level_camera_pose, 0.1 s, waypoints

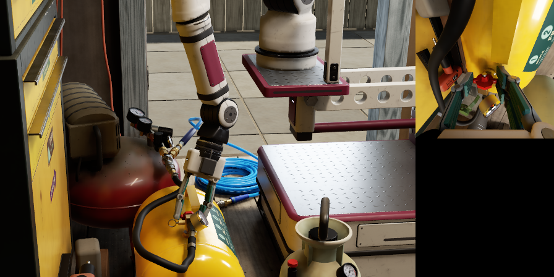R -39 712 1432, -28 88 -38, 93 34 12, 43. Camera 1015, 0 34 94, 100 0 0
R490678608472588462593534512043

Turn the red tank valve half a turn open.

R491678608460582460587548511024
